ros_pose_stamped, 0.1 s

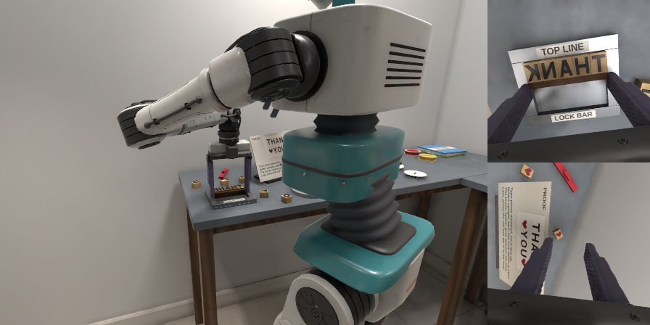R 470 -200 1069, 48 5 -88, 87 -14 47, 46. L 392 66 830, 0 1 -100, -37 -93 -1, 109. Base. Camera -264 559 1174, 73 -62 -29, -65 -76 -1
right_pose: {position: {x: 0.4698, y: -0.1997, z: 1.0692}, orientation: {x: 0.726, y: 0.642, z: 0.201, w: 0.144}}
right_gripper: {position: 0.0461}
left_pose: {position: {x: 0.3919, y: 0.0660, z: 0.8297}, orientation: {x: -0.982, y: 0.191, z: 0.000, w: 0.005}}
left_gripper: {position: 0.1090}
base: {forward: 0.0000, left: 0.0000, turn_left: 0.000}

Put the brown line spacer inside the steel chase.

right_pose: {position: {x: 0.4700, y: -0.1997, z: 1.0691}, orientation: {x: 0.726, y: 0.642, z: 0.201, w: 0.144}}
left_pose: {position: {x: 0.3919, y: 0.0661, z: 0.8297}, orientation: {x: -0.982, y: 0.191, z: -0.003, w: 0.001}}
left_gripper: {position: 0.1190}
